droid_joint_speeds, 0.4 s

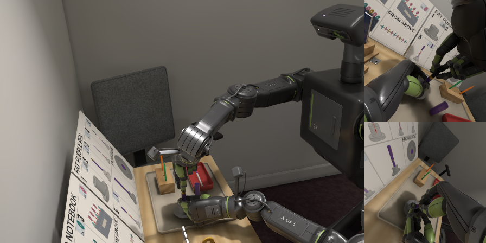R joints 96 -19 -101 31 -103 115 -47, 558 10 106, 1 0 -100, 2 -100 0, 1, tips 16 39 124, 23 51 124, 6 57 126, -10 42 57, -22 41 51. L joints 44 38 -66 107 -7 -32 144, 552 11 56, 33 -90 -27, -94 -34 -1, 0, tips 15 -40 122, 16 -61 125, 7 -45 63, -10 -43 56, -22 -42 51. Torso joints 298. Base. Camera 721 919 723, -17 -90 -41, -97 22 -7

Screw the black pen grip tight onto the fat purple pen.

[0.00, 0.01, 0.00, 0.02, 0.00, 0.00, 0.01, 1.00, 0.000, 0.000, 0.000, 0.000, 0.003, 0.001, 0.000, 0.000, 0.000, -0.002, 0.002, -0.002, -0.001, 0.003, -0.003, 0.00, 0.00, 0.00, 0.00, 0.00, 0.00, 0.00, 1.00, 0.000, 0.000, 0.000, 0.000, 0.000, 0.000, 0.000, 0.000, 0.000, 0.000, 0.000, 0.000, 0.000, 0.000, 0.000, 0.000, 0.000, 0.000, 0.000]
